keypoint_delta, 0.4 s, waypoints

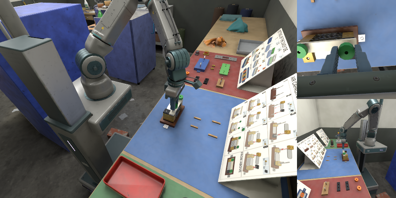R 95 464 484, 1 100 0, -49 0 -87, 29. Base. Camera 588, -4 66 75, 100 5 0

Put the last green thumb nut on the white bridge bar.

R495503499492499487505499511 B500500500
